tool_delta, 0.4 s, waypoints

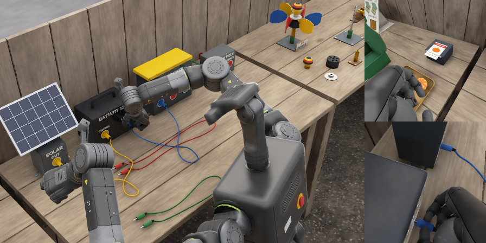R -203 1195 1458, -49 87 8, 70 34 63, 0, tips 17 36 106, 18 57 109, 7 45 63, -10 43 56, -22 42 51. L -304 948 905, 0 90 43, 98 -8 17, 12, tips 17 -28 106, 17 -66 108, 6 -43 74, -10 -40 66, -21 -39 59. Base. Camera 1236, 0 63 78, 100 0 0

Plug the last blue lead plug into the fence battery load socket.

R509500502501501498500t505525482i506475480m500500500r500501500l500500500 L501499501500500500501t501501500m500500500r500500500l500500500 B500500500
